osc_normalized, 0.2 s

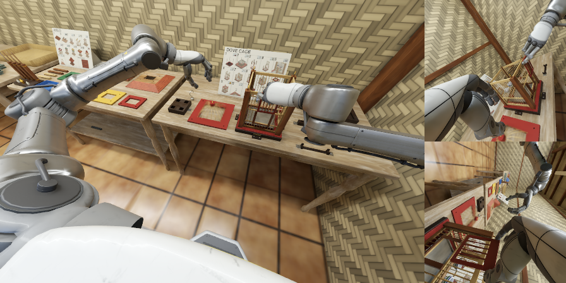R 660 -45 277, 87 2 -49, 1 100 5, 47, tips 12 9 134, 16 96 136, 7 48 67, -11 46 60. L 660 241 292, 24 -24 -94, -67 66 -34, 44, tips 14 -20 134, 25 -80 136, 6 -81 135, -11 -82 131. Base. Camera 129 24 585, 61 20 -77, 31 -95 0

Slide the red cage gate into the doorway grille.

[0.077, -0.001, -0.058, 0.000, 0.000, 0.000, 0.39, 0.000, 0.000, 0.000, 0.000, 0.000, 0.000, 0.000, 0.000, 0.000, 0.000, 0.000, 0.000, 0.000, 0.000, 0.000, 0.000, 0.000, 0.000, 0.14, 0.000, 0.000, 0.000, 0.000, 0.000, 0.000, 0.000, 0.000, 0.000, 0.000, 0.000, 0.000, 0.000, 0.000, 0.000]
